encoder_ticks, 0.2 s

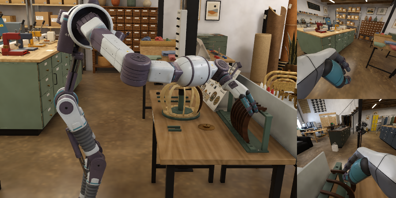R joints 49 69 -40 92 18 -87 138, 699 -735 1006, 53 -26 -81, -31 -95 9, 1, tips 21 46 154, 30 67 154, 5 68 153. L joints 95 107 -101 130 28 -91 162, 403 721 1061, 52 33 -79, 47 -88 -5, 14, tips 22 -41 153, 34 -75 155, 9 -75 154. Torso joints 531. Base. Camera -136 -1840 1437, 28 92 -29, 96 -28 2
2606,2828,1597,3095,2254,1058,3614,1,21,46,154,30,67,154,5,68,153,3129,3263,904,3523,2370,1012,3896,14,22,-41,153,34,-75,155,9,-75,154,531,0,0,2048

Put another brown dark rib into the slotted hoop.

2611,2829,1601,3098,2258,1051,3607,0,22,60,150,30,61,152,6,62,150,3129,3262,903,3523,2370,1012,3896,13,22,-41,153,33,-75,155,8,-74,154,531,0,0,2048
